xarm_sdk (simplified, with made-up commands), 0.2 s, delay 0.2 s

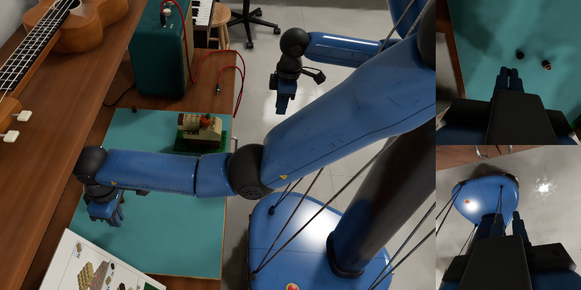R 191 -215 807, 1 0 -100, 0 -100 0, 18. L 605 172 755, 0 0 -100, -5 -100 0, 8. Base. Camera 331 558 1510, 4 -65 -76, -100 -8 1
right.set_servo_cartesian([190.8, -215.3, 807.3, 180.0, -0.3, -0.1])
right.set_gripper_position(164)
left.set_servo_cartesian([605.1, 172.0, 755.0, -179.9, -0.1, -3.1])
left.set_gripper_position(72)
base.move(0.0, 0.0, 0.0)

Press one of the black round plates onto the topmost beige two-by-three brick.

right.set_servo_cartesian([190.7, -215.5, 807.3, 180.0, -0.3, -0.1])
left.set_servo_cartesian([566.8, 80.3, 793.3, -179.9, 0.1, -2.2])
left.set_gripper_position(0)
base.move(-0.1, -0.1, 0.0)
